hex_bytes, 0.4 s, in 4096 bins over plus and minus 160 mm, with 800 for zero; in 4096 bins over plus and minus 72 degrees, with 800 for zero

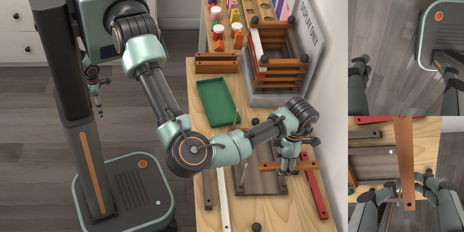R 326 1032 671, -1 100 0, 3 0 -100, 18, tips 0 -15 144, 12 20 146, -12 20 146. L -352 1447 1279, 0 100 0, 36 0 -93, 126, tips 0 75 145, 12 -74 147, -12 -74 147. Base. Camera 2044, 1 77 64, 100 -1 0

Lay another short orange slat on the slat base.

7637908137EE806807FAB800800800800800800800800800800800800800800800000800800800800800800800800800800800800
